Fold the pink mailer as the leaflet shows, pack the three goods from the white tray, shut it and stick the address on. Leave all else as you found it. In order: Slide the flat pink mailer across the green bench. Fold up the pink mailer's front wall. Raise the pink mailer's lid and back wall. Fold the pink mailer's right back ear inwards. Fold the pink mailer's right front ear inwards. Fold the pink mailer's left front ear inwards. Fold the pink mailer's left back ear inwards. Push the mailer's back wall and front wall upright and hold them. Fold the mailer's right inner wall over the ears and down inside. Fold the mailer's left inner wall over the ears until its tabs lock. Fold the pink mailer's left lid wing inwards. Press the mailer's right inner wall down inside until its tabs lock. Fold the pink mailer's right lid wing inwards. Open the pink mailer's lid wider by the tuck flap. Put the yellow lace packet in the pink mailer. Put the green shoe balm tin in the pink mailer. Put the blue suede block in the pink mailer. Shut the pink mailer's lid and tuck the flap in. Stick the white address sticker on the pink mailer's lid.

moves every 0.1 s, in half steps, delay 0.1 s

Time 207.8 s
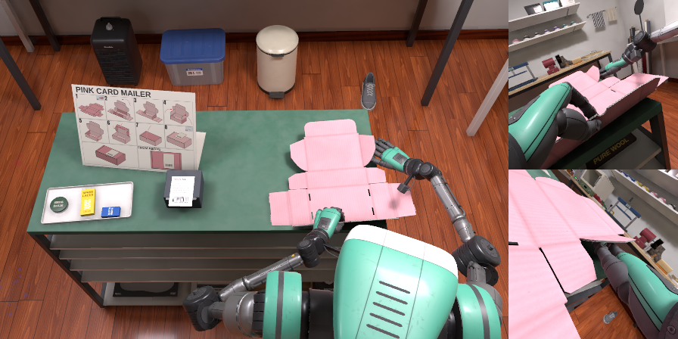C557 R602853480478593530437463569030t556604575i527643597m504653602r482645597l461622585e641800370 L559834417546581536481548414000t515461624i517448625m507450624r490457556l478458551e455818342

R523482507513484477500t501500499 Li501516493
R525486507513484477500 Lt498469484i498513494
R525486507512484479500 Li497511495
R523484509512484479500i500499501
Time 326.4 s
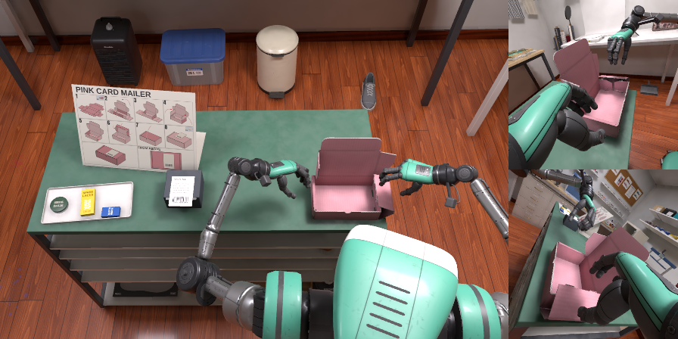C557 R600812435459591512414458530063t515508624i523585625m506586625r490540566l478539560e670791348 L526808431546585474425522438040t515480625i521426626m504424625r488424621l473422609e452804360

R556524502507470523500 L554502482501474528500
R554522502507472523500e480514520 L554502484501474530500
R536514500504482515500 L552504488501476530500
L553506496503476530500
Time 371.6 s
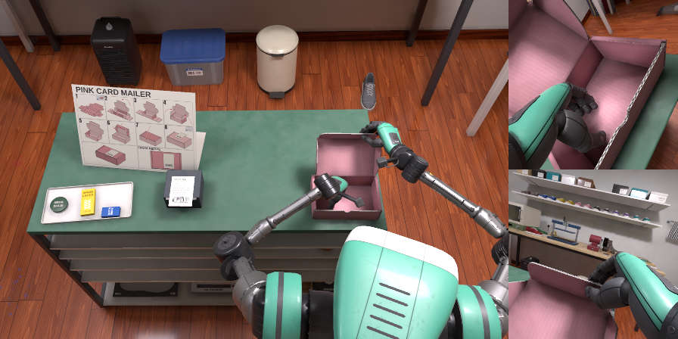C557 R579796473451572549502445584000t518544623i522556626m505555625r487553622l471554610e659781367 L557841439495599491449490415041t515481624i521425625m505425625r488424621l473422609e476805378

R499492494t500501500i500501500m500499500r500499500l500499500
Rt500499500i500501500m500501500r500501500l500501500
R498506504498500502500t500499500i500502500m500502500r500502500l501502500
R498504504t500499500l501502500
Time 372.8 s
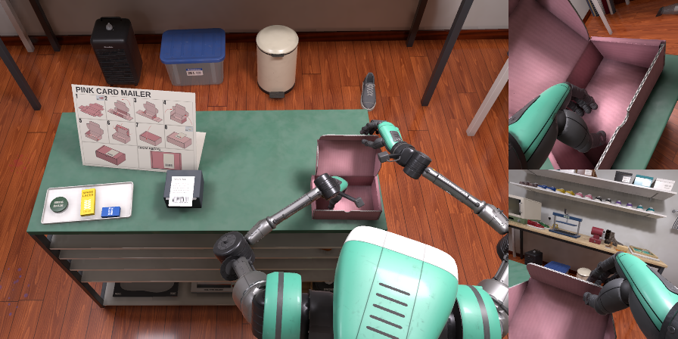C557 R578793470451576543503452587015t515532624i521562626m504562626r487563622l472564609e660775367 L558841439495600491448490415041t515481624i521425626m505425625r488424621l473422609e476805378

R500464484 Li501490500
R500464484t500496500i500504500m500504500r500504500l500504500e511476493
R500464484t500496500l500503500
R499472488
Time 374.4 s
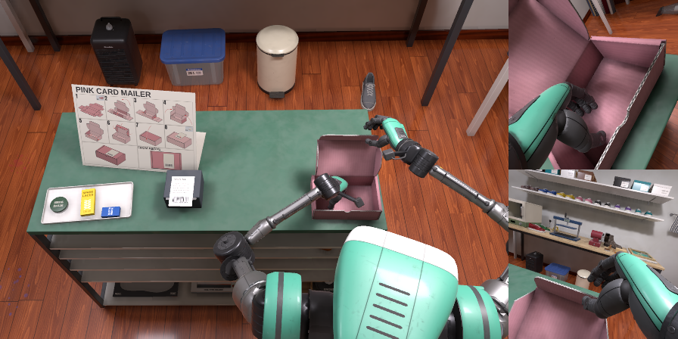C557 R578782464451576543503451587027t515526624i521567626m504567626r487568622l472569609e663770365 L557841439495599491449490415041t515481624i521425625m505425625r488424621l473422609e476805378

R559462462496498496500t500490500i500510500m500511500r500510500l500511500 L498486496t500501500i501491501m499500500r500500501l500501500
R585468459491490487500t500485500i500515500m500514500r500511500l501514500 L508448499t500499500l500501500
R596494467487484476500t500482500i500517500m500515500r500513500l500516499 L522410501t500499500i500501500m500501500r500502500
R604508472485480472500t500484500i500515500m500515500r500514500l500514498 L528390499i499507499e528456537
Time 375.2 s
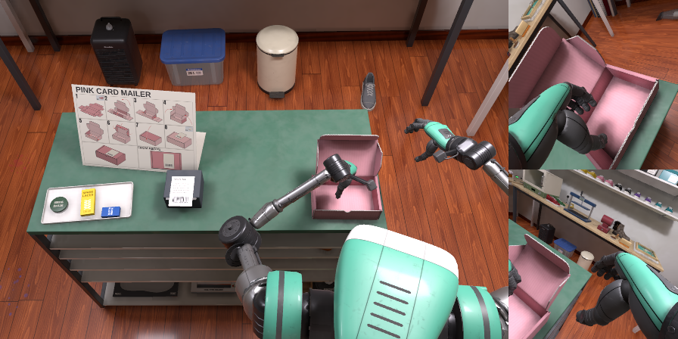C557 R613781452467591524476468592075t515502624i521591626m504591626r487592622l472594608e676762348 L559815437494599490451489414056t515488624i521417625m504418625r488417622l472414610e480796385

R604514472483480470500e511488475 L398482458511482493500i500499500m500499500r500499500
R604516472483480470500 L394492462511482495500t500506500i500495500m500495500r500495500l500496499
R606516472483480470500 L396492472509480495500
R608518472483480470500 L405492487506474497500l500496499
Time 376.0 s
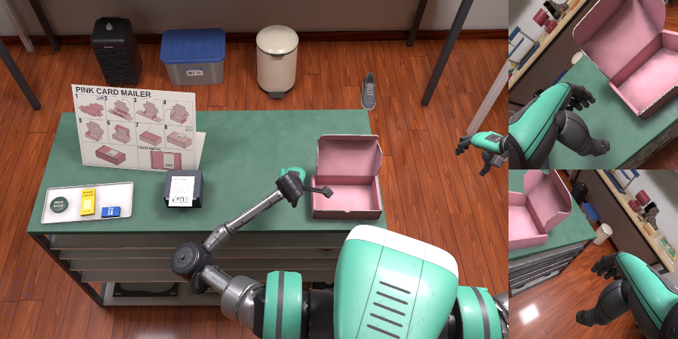C557 R652787441499600500448499586076t515501624i521592626m504592626r487593622l472594608e679760341 L520809430500600501484501401071t515497624i521410625m504410625r488409622l473408608e449793365

L405492517500460500500
L405492517500462502500
L406490515500462502500
L406492515500460502500
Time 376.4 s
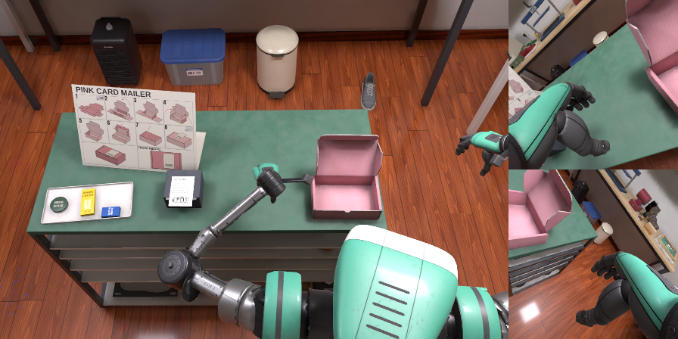C557 R652787441500600500448500586076t515501624i521592626m504592626r487593622l472594608e679760342 L501807434500600500512500401071t515497624i521410625m504410625r488409622l473408608e442789358

L406492515500460500500e477472475
L405490517500460500500e478470477
L405490517500462502500e484476482
L405490517500462502500
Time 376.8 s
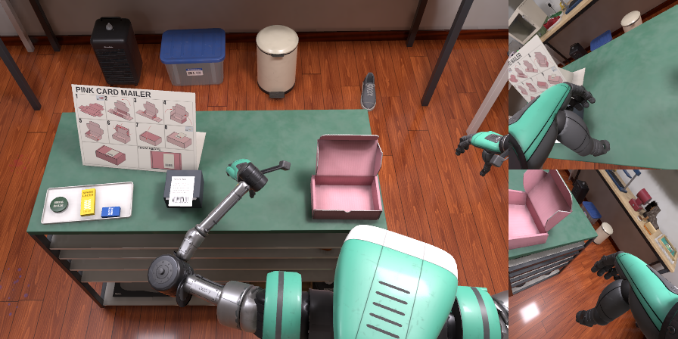C557 R652787441500600500448500586076t515501624i521592626m504592626r487593622l472594608e679760342 L482806437501600500539500408071t515497624i521410625m504410625r488409622l473408608e437783353

L406492513500460502500
L406492511502460500500
L407494505502460502500
L407498489500462502500
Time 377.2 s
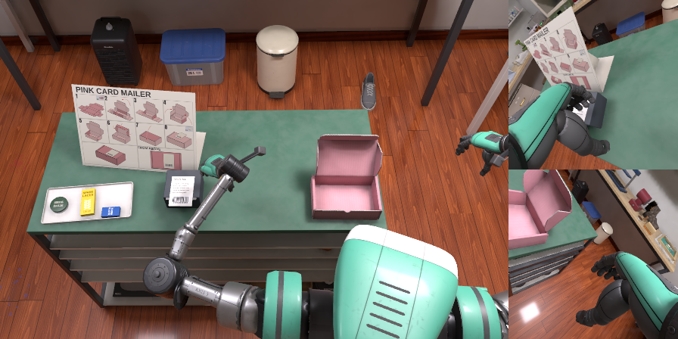C557 R652787441500600500448500586076t515501624i521592626m504592626r487593622l472594608e679760342 L463804440501600500563500422071t515497624i521410625m504410625r488409622l473408608e435780350

L406500475500462502500
L405502465500460500500
L406504459500460500500
L406504459500460500500
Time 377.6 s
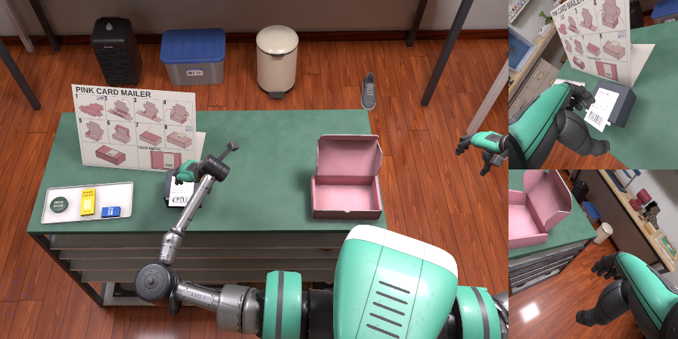C557 R652787441500600500448500586076t515501624i521592626m504592626r487593622l472594608e679760342 L444805435501600500582500442071t515497624i521410625m504410625r488409622l473408608e432774344

L406504459500462502500
L406504459500462502500
L406504457500462502500
L406506457500460500500
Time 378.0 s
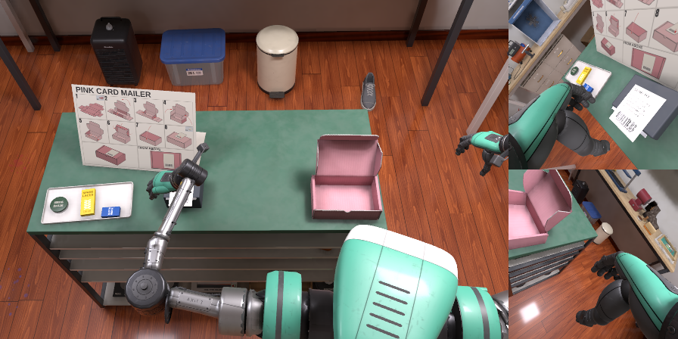C557 R652787441500600500448500586076t515501624i521592626m504592626r487593622l472594608e679760342 L425806427500600500594500466071t515497624i521410625m504410625r488409622l473408608e429763335

L406504457500460500500
L406504459500460500500
L406504459500460502500
L406504459500460502500
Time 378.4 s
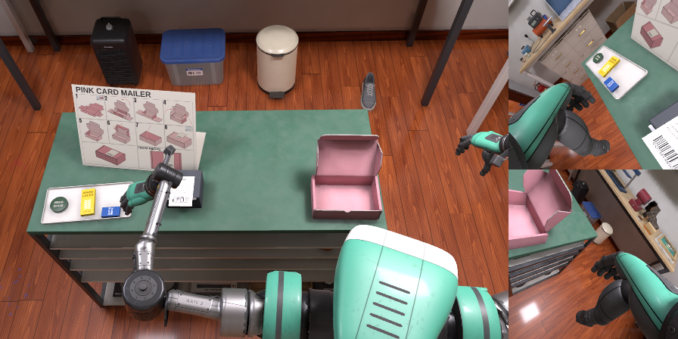C557 R652787441500600500448500586076t515501624i521592626m504592626r487593622l472594608e679760342 L406807419501600501600499494071t515497624i521410625m504410625r488409622l473408608e429755331

L406506459500462502500
L406504459500462502500
L412504462500464502500
L444502476500476500500
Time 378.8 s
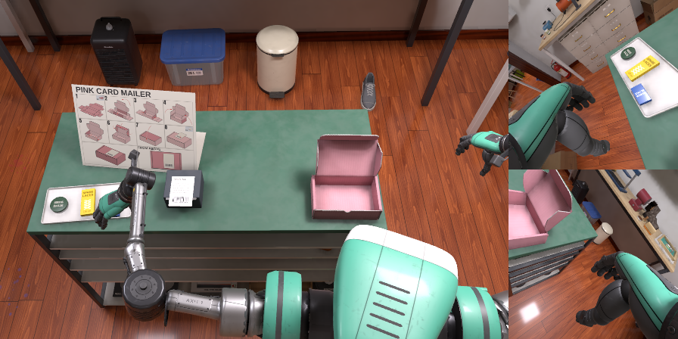C557 R652787441500600500448500586076t515501624i521592626m504592626r487593622l472594608e679760342 L386808411500600500598500521071t515497624i521410625m504410625r488409622l473408608e429756331

L479502490
hold
R502500498
hold
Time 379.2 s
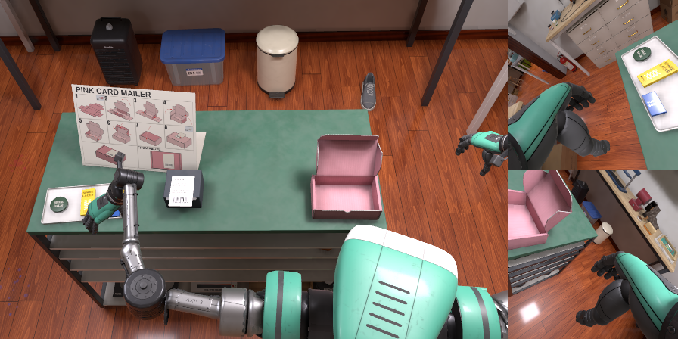C557 R652787441500600500448500586076t515501624i521592626m504592626r487593622l472594608e679760342 L381808409501600500596499528072t515497624i521410625m504410625r488409622l473408608e429758332

hold
hold
R498498498 L500496498
R498496496
L500496498
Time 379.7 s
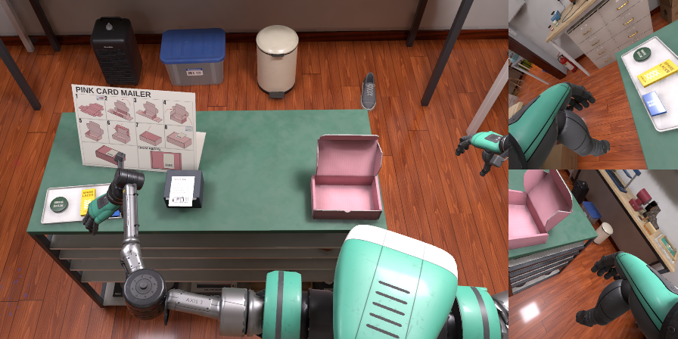C557 R651787440500600500448500586076t515501624i521592626m504592626r487593622l472594608e679760342 L381808408500600500596500528072t515497624i521410625m504410625r488409622l473408608e429758332

hold
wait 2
Li500499500m500499500
Lt500504501i501495501m501497501r500508499l500502501
Lt500510500i502489500m501491501r500533488l502522502
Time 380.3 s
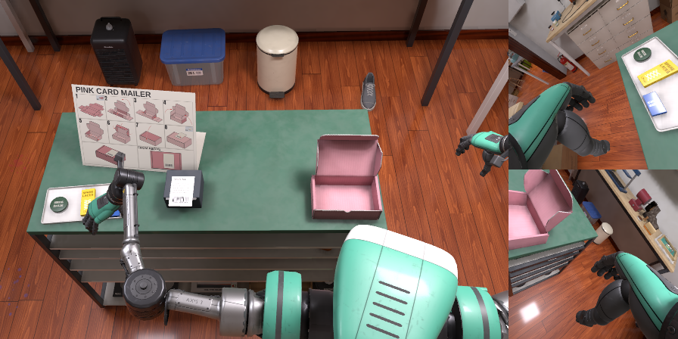C557 R651786440500600500448500586076t515501624i521592626m504592626r487593622l472594608e679760341 L381808408500600500596500528072t515497624i521409625m504410625r488410622l473408608e429757332

Lt500513499i502490500m502487500r502548464l506547488
Lt500511498i502490498m502487499r503539449l506549464
Lr502518459l504529453
Ll500506466
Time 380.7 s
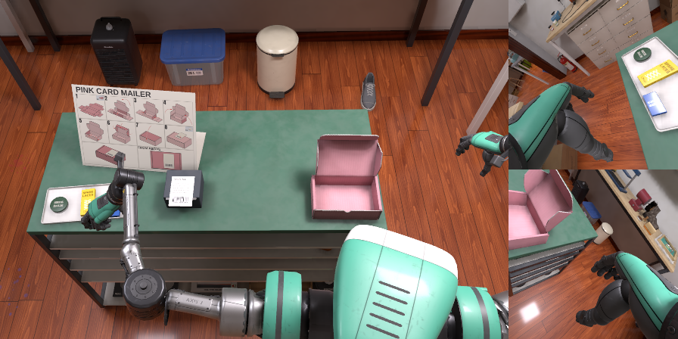C557 R651786440500600500448500586076t515501624i521592626m504592626r487593622l472594608e679760341 L381808408500600500596500528096t515510623i523396625m506396625r490460579l479461586e429757332

Ll499498484
Lr500500498l500499495
hold
Ll501500498 B500501500
B501507497
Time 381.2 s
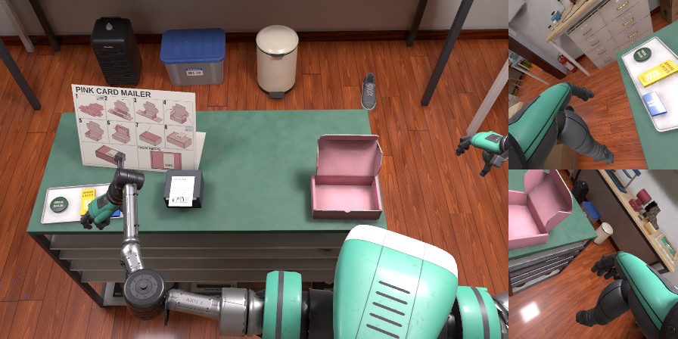C557 R651786440500600500448500586076t515501624i521592626m504592626r487593622l472594608e679760341 L381808408500600500596500528096t515512623i523397625m506394625r490460567l478461561e429757332

B502519493
B504532487
B506544483
B507552480
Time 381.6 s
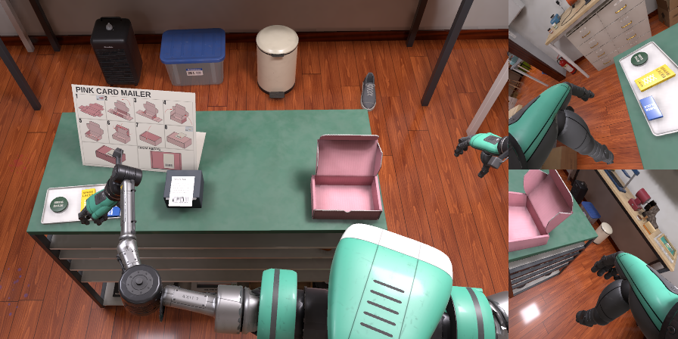C557 R649787439499600500450500587076t515501624i521592626m504592626r487593622l472594608e673760340 L378807412500600501596500526096t515512623i523397625m506394625r490460567l479461560e423757336

B508557478
B508558477
B508556478
B507551480
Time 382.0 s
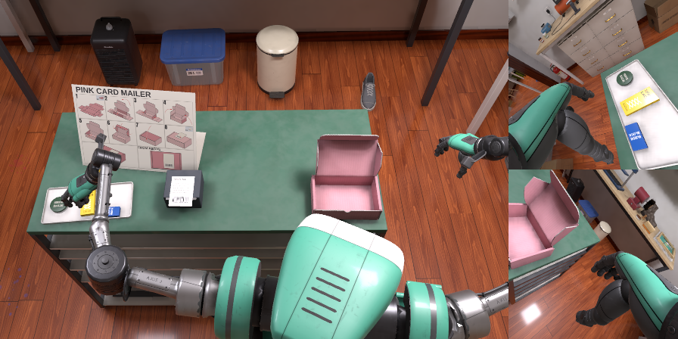C557 R633786439500600500455500589076t515501624i521592626m504592626r487593622l472594608e653760339 L361808429501600500598499520096t515512623i524397625m506394625r490460567l479461560e403757349

B506544483
Li500498499 B504533487
B502521492
hold
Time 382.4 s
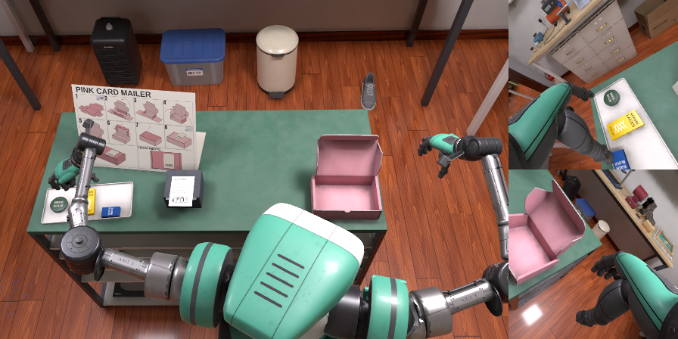C557 R621786440500600499460500592076t515501624i521592626m504592626r487593622l472594608e636760338 L349809443501600500599499516096t515512623i523397625m506394625r490460567l479461560e387757361

hold
R508502497
hold
hold
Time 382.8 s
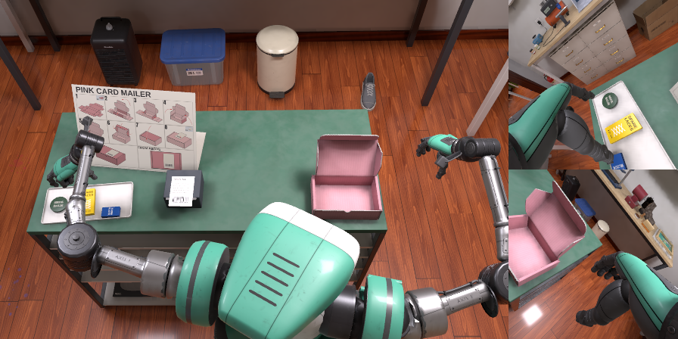C557 R621786439499600500460500592076t515501624i521592626m504592626r487593622l472594608e635760338 L349807443500600500599500515096t515512623i523399626m506394625r490460567l479461560e386757362

hold
hold
hold
hold
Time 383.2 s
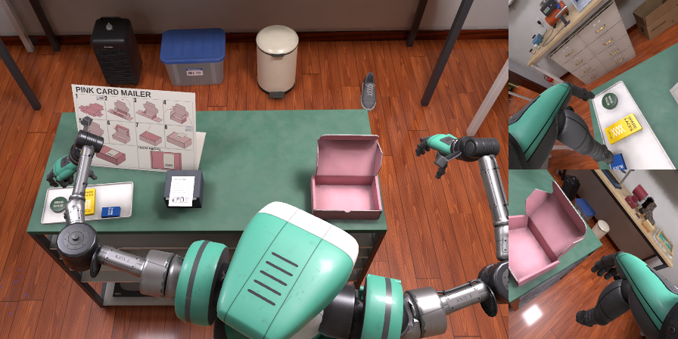C557 R620786439500600500460500592076t515501624i521592626m504592626r487593622l472594608e635760338 L348808444501600500599499515096t515512623i523399626m506394625r490460567l479461560e386757362

hold
hold
hold
hold
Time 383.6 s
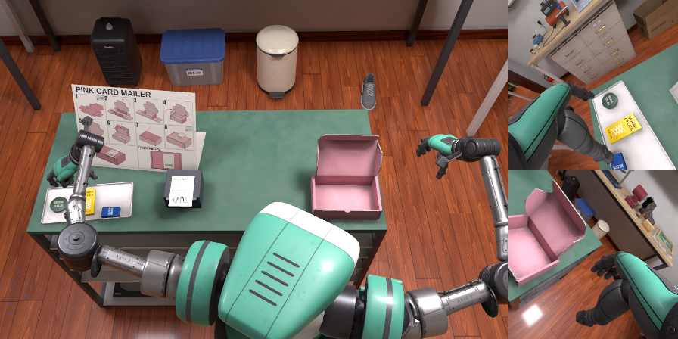C557 R621786439500600500460500592076t515501624i521592626m504592626r487593622l472594608e635760338 L349808444500600500599500515096t515512623i523399626m506394625r490460567l479461560e386757362

hold
hold
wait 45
L500534502t500496501i500499499m500502500
L500570502500502500500t500488501i500504500m500507500
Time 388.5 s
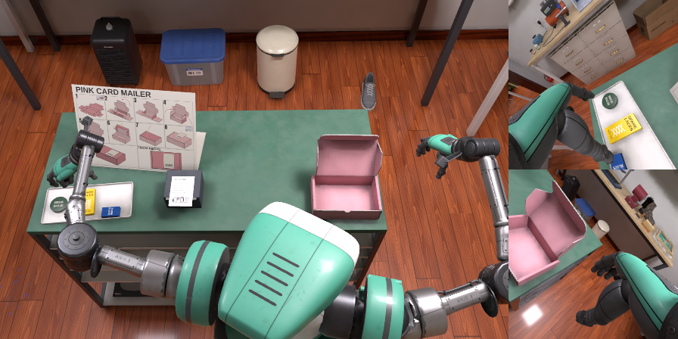C557 R621786439500600500460500592076t515501624i521592626m504592626r487593622l472594608e635760338 L349808444500600500599500515096t515512623i523398625m506394625r490460567l479461560e386757362

L500592504t500485501i500509500m500513500
L498588504500502500500t500493500m500513500
L500588502500502500500t500494500m500506500
L500582500i501499499m500505500
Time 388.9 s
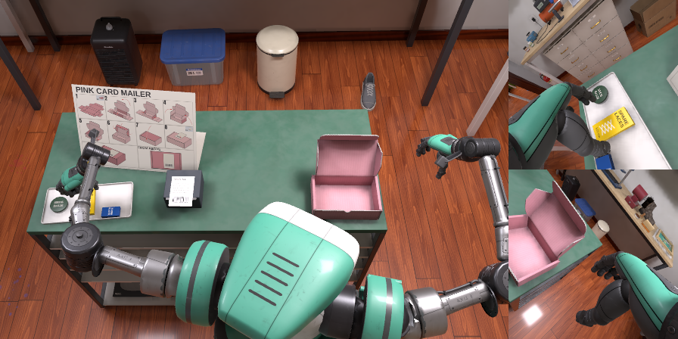C557 R621786439500600500460500592076t515501624i521592626m504592626r487593622l472594608e635760338 L348826445501600500599499514076t515499624i523408626m506407625r490460567l479461560e386762364

L500560498t500497500i501503499
L500536500t500494500i500501500r500499499
L500520500t500500501
L500520500t500501500i500501500
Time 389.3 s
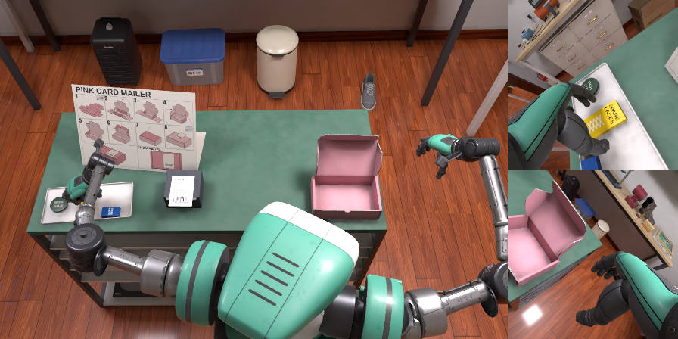C557 R621786439500600500460500592076t515501624i521592626m504592626r487593622l472594608e635760338 L348837445500600500599500514069t515494624i524409625m506410625r490460566l479461560e386766365

L500518500
L500518500
hold
L500504500
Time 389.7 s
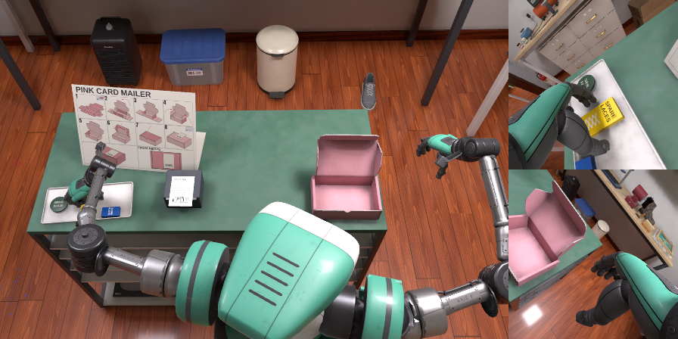C557 R621786439500600500460500592076t515501624i521592626m504592626r487593622l472594608e635760338 L349841445500600500599500514070t515496624i524411625m506410625r490460566l479461560e387769366

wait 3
Lt500494500i500505500m500505500
hold
Li500505500m500505500
Lt500495500i500505500m500505500
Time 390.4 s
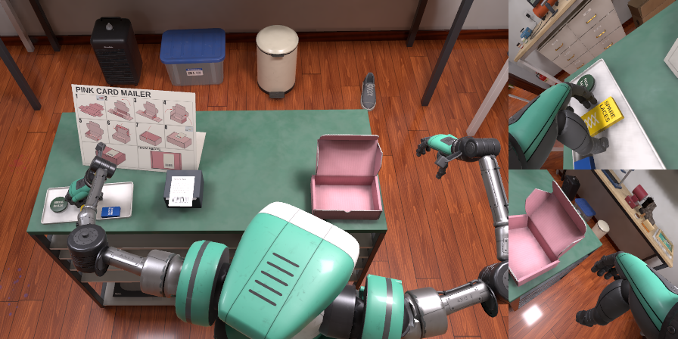C557 R621786439500600500460500592076t515501624i521592626m504592626r487593622l472594608e635760338 L348841445500600500599500514061t515491624i524415625m506415625r490460566l479461560e387769366

Lt500495500i500505500m500505500
Li500505500m500505500
Lt500496500i500505500m500505500
Lt500496500i500505500m500505500
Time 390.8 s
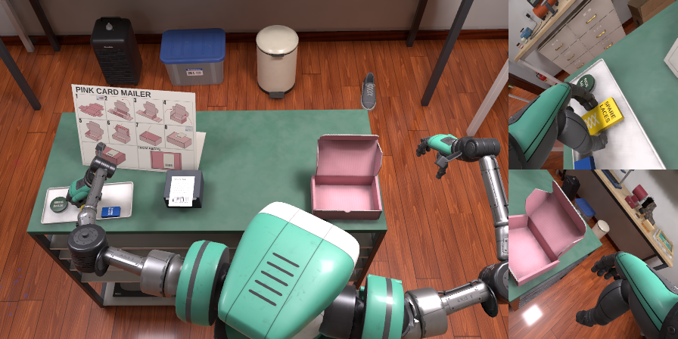C557 R621786439500600500460500592076t515501624i521592626m504592626r487593622l472594608e635760338 L348841445500600500599500514051t515486624i524421625m506420625r490460566l479461560e387769366

Lt500496500i500505500m500505500
Lt500496500i500505500m500505500
Lt500496500i500505500m500505500
Lt500499500i500501500m501500500
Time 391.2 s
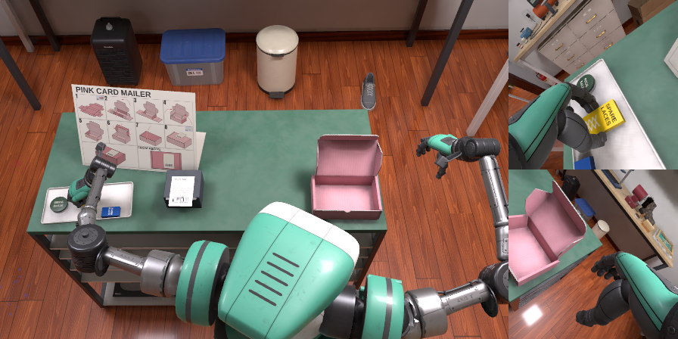C557 R621786439500600500460500592076t515501624i521592626m504592626r487593622l472594608e635760338 L348841445500600500599500514042t515483624i524426625m506426625r490460566l479461560e387769366

Lt500495499i500501499m500501499
Lt501490499i499503499m500503499r500500497l500500497
Lt501488498i499505499m499505498l501500497
Lm500505499r500500497
Li500507499m500506498r500500497l501499498
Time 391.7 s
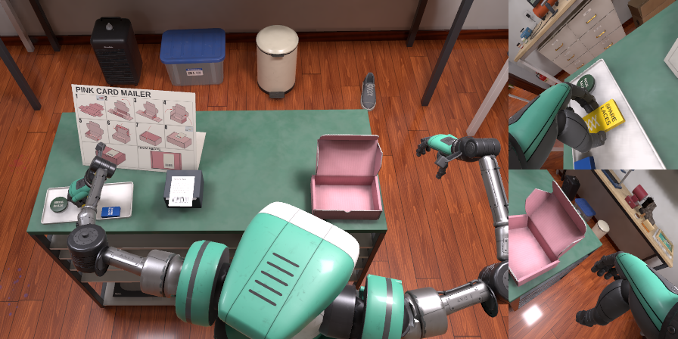C557 R621786439500600500460500592076t515501624i521592626m504592626r487593622l472594608e635760338 L348841445500600500599500514040t515481624i523426625m506426625r490460563l479461557e387769366

Lm500506499l500500498
Lr500500497l500500498
Lr500500497l500500498
hold
Lt500489499r500499497l500499498
hold
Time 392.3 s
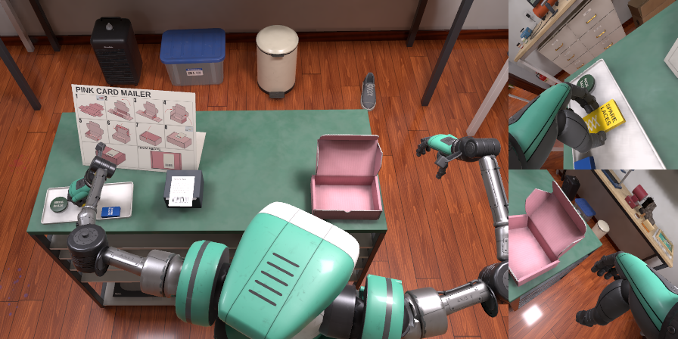C557 R621786439500600500460500592076t515501624i521592626m504592626r487593622l472594608e635760338 L348841445500600500599500514040t515482624i524427625m506427625r490460559l479460554e387769366

L500498498
L500484498r500499499l500499498
L500462500
L500426502
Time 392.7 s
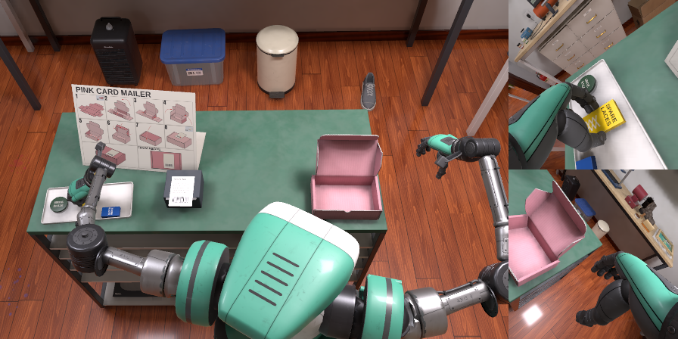C557 R621786439500600500460500592076t515501624i521592626m504592626r487593622l472594608e635760338 L348839444500600500599500514040t515482625i524427625m506427625r490459557l478459551e386768366

L500400500t501488498r499499499
L500384500
L504390500
L524416505498510498500
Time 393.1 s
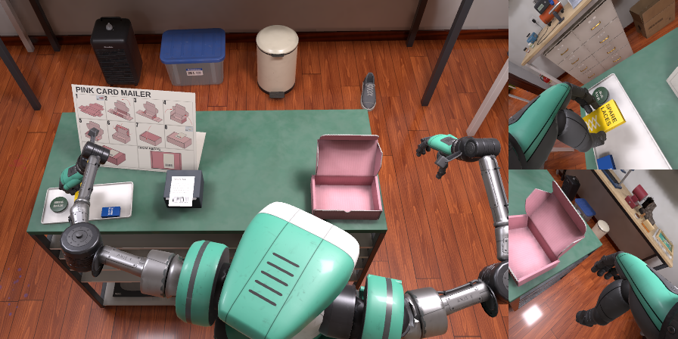C557 R621786439500600500460500592076t515501624i521592626m504592626r487593622l472594608e635760338 L349819445500600500599500513039t515482625i524427625m506427625r490458556l478458551e386761363

L547450511496522498500
L565476515496532496500
L574490519497536494500
L578494519495540493500
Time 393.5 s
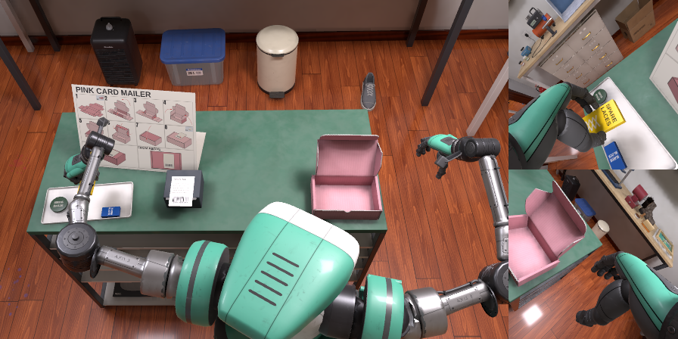C557 R621786439500600500460500592076t515501624i521592626m504592626r487593622l472594608e635760338 L358810447502600498600498497039t515482625i524427625m506427625r490458556l478458551e385756361

L580496519495540493500
L580496519495540493500
L580496521497540494500
L582496521497540494500
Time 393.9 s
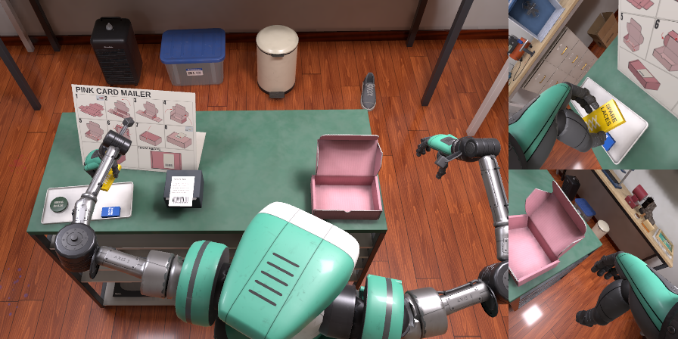C557 R621786439500600500460500592076t515501624i521592626m504592626r487593622l472594608e635760338 L375809450505600494595494469039t515482625i524427625m506427625r490458556l478458551e385754360

L582496521495540493500
L582496521495540493500
L580494521495540493500
L582494521497540494500
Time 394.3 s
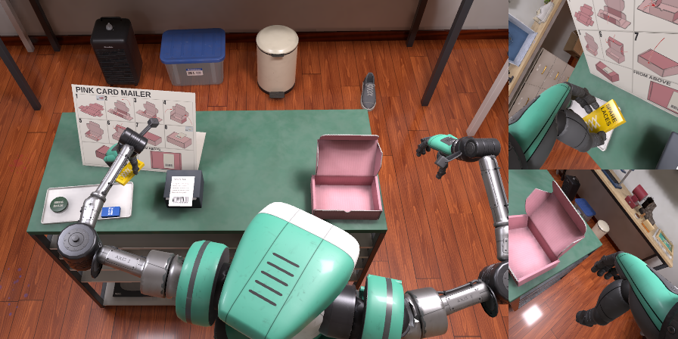C557 R621786439500600500460500592076t515501624i521592626m504592626r487593622l472594608e635760338 L392808455506599489582489444039t515482625i524427625m506427625r490458556l478458551e386758362

L582496519497540494500
L582496519497540494500
L582494521495540493500
L582494521495540493500
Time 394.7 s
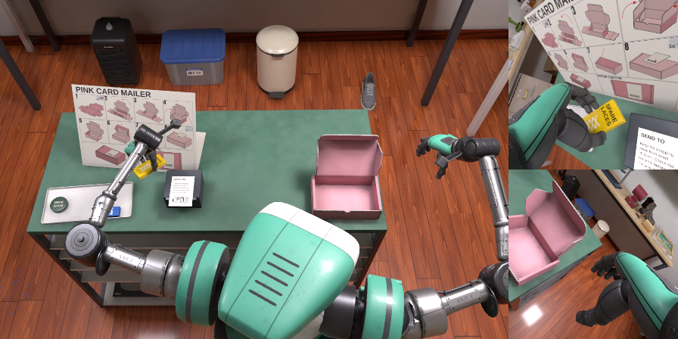C557 R621786439500600500460500592076t515501624i521592626m504592626r487593622l472594608e635760338 L408807458506599485563484424039t515482625i524427625m506427625r490458556l478458551e387767367

L582496521495538493500t502488498r500499500
L582496519497538494500
L584496520497540494500
L583496517497540494500
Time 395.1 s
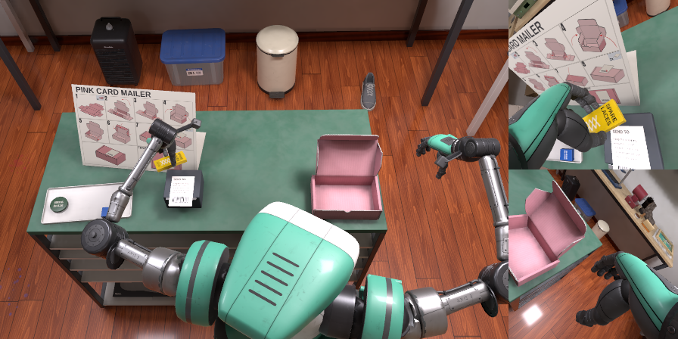C557 R621786439500600500460500592076t515501624i521592626m504592626r487593622l472594608e635760338 L425806462505598480539480410039t516482625i524427625m506427625r490457556l478458551e392778376

L583498515495540493500e532524540
L582498507497540494500
L581500497500540496500
L582504485502540496500
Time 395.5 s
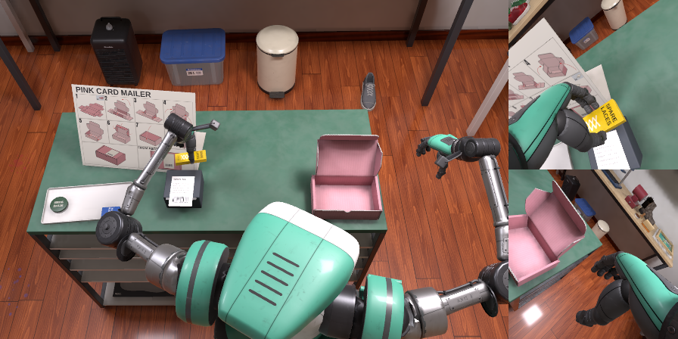C557 R621786439500600500460500592076t515501624i521592626m504592626r487593622l472594608e635760338 L442805464503597477511476403039t516482625i524427625m506427625r490457556l478458551e399783385

L583504477505540494500
L582506471505540494500
L582506469505540494500
L582508467505540494500
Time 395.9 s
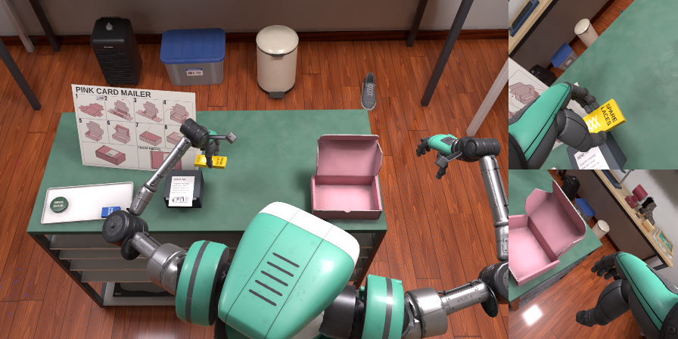C557 R621786439500600500460500592076t515501624i521592626m504592626r487593622l472594608e635760338 L458806460499598479483480404039t516482625i524427625m506427625r490457556l478458551e402787387

L582508469505540494500
L582508469505540494500
L582506469505540494500
L582506467505538494500
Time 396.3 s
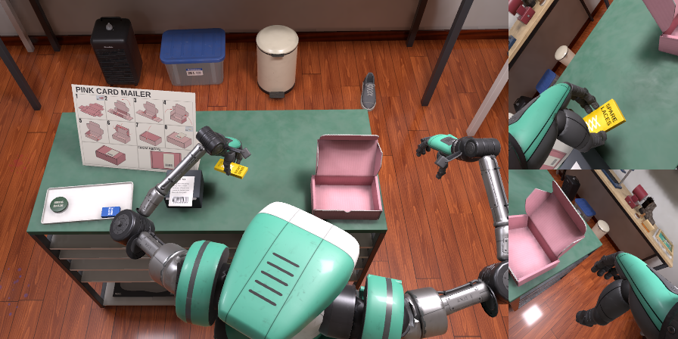C557 R621786439500600500460500592076t515501624i521592626m504592626r487593622l472594608e635760338 L475808454497599484456484412039t516482625i524427625m506427625r490457556l478458551e405790389

L582506469505538494500
L582506469505540494500
L580506469505540494500
L580508467505540494500
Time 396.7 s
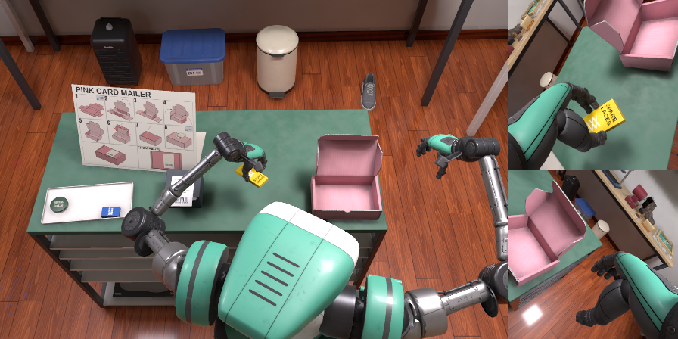C557 R621786439500600500460500592076t515501624i521592626m504592626r487593622l472594608e635760338 L491809447496599488433489427039t516482625i524427625m506427625r490457556l478458551e412794393

L582508469505540494500
L582506469507540495500
L580506469507540495500t500490498i499506499m500506499
L580508469505540494500t499495499i499504500m500504500
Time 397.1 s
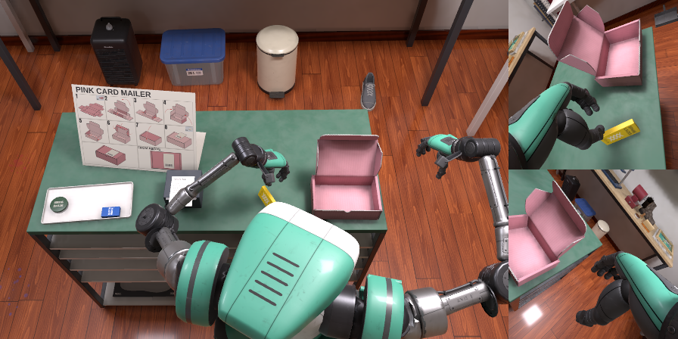C557 R621786439500600500460500592076t515501624i521592626m504592626r487593622l472594608e635760338 L508811441497600494415494448024t517471623i524433624m506432624r490457556l478458551e420798397

L580508469505540494500t498505502i500498502m500499502r500503510l501503509
L559504477504530496500t499503502i501500501m500502501e536502516
L527502489t499501502i501502501m500503501
L504500498t500497500i500505500m500505500
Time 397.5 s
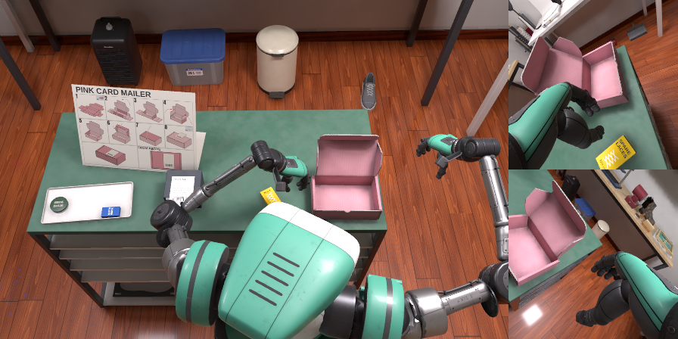C557 R621786439500600500460500592076t515501624i521592626m504592626r487593622l472594608e635760338 L522812436498600498405497470024t515472624i524433625m506434625r490460565l479462558e430800401

Lt500495500i500505500m500505500
L498498500500500500500t500495500i500506500m500505500
L500498500i500506500m500505500
Lt500496500i500506500m500505500
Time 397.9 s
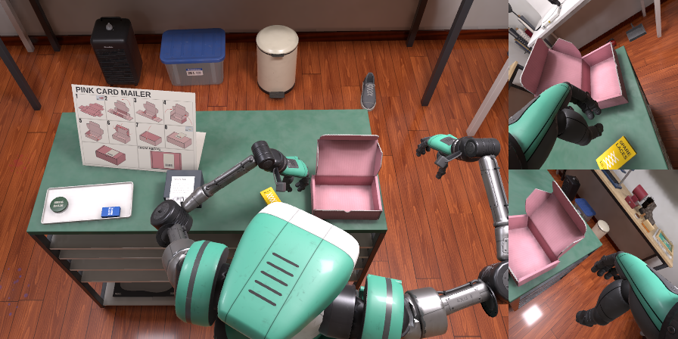C557 R620786439500600500460500592076t515501624i521592626m504592626r487593622l472594608e635760338 L522812436498600498405497470012t515467624i524440626m506440625r490460566l479461560e430800401

L500500500t500496500i500506500m500505500
Lt500495500i500506500m500505500
L496502500t500501500i500501500m500497500
L473518509502490498500t500508500i500489500m500490500
